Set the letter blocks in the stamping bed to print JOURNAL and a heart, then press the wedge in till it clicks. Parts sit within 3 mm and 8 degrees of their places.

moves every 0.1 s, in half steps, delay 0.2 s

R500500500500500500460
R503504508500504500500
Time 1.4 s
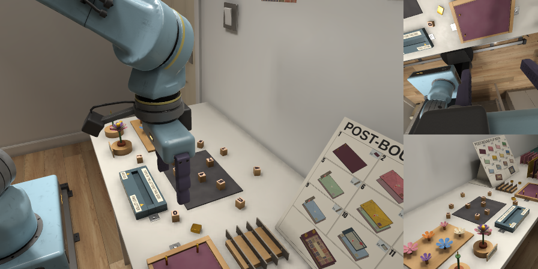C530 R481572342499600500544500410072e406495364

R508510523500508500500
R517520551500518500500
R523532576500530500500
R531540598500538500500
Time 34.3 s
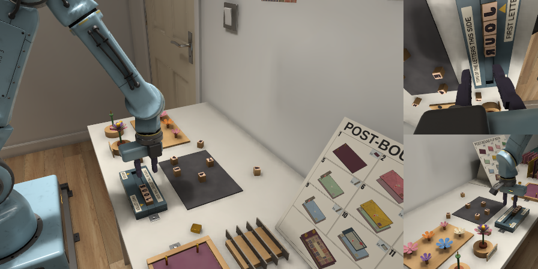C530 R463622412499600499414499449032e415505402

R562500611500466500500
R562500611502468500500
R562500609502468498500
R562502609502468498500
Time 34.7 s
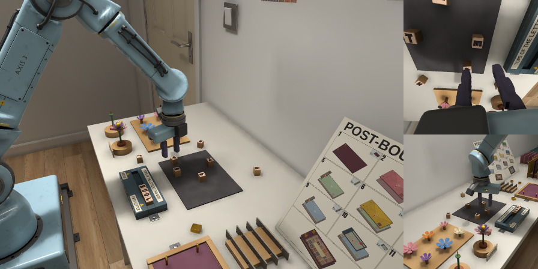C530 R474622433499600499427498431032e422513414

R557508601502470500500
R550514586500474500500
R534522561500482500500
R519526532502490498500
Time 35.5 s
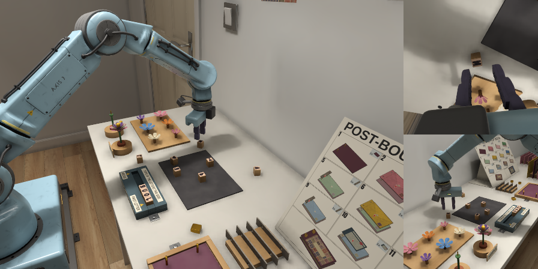C530 R494627468500600500457500410032e435534429

R500516500
R500532498500502500500
R500538498
R498532498
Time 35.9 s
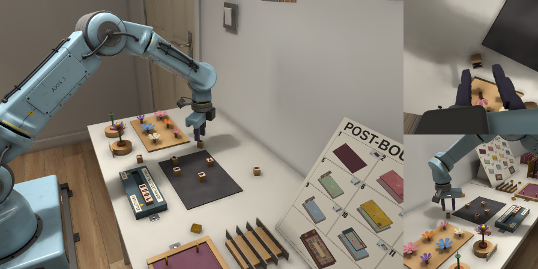C530 R494630468500600500456500410032e436535429

R498520498
hold
hold
hold
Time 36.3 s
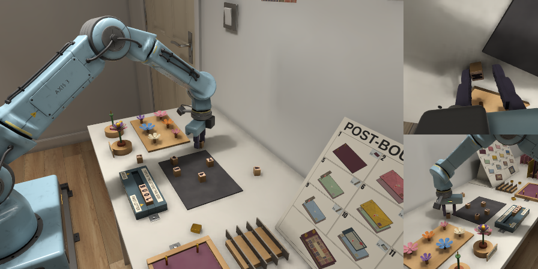C530 R494635468500600500456500410032e437538430

R500500500500502500481
hold
hold
hold
hold
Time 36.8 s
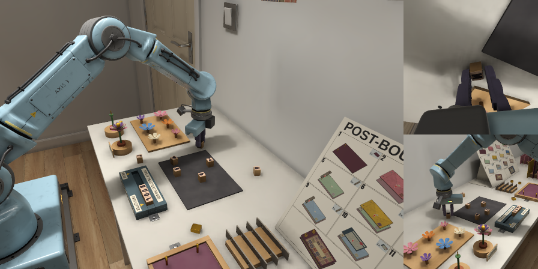C530 R494635468500600500455500411018e437538430

hold
R500498500500500500494
R500484500
R500466496
R490448483500504500500
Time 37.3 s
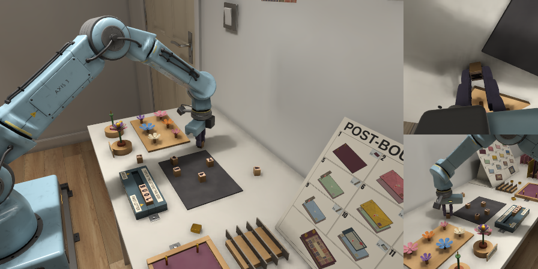C530 R494635468500600500455500411017e437538430

R477440466498510502500
R456452438496520502500
R442476413494528505500
R435492401494530505500
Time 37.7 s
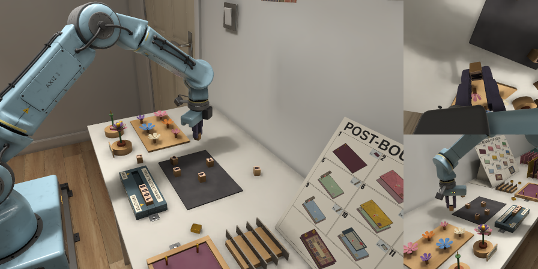C530 R490624462499600499450499413017e433530426

R435498397492532505500
R430500396493534507500
R433502400495532507500
R433502398495532507500
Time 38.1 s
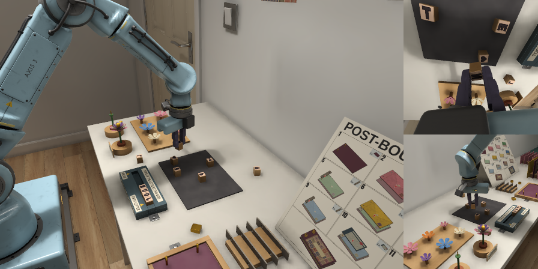C530 R476621441496600495431494428017e423517418

R433502400495532507500
R437504405495530507500
R444508415497528506500
R461514441498520504500
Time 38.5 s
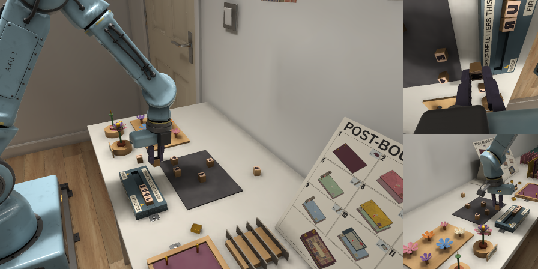C530 R462622419490599493416488447017e417508409

R479516468498510502500
R493510489
R498504496
hold
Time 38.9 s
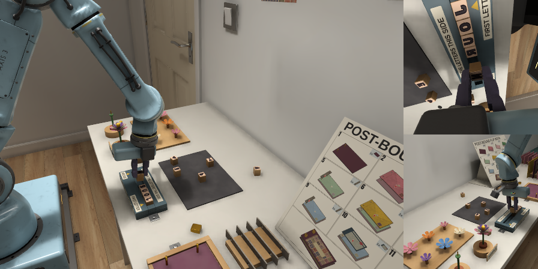C530 R454624408487599493411485458017e415505404

hold
R502508502
R502516502
R502520500
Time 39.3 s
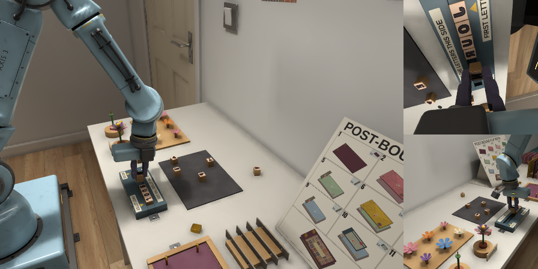C530 R454625408487599493411485457017e415505404

R502518500
R502512500
R504510502
R502508500502500496500
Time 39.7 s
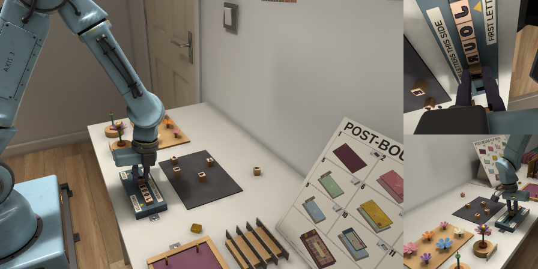C530 R454628408487599493411485457017e418508406

R502508498503500490500
R500506498507502485500
R500508498509500485500
R500506496505500488500
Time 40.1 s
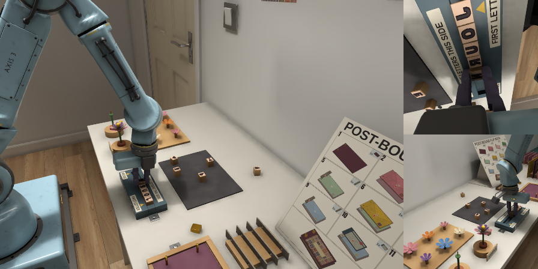C530 R455630408492600495410491457017e419508406

R502504498503500494500
hold
R500500500
hold
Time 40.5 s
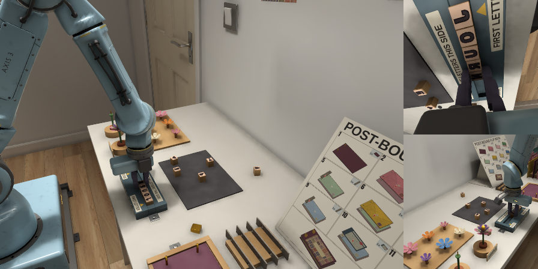C530 R455631407499600499410499457017e419507403

hold
R500500500500500500515
hold
R502500500
hold
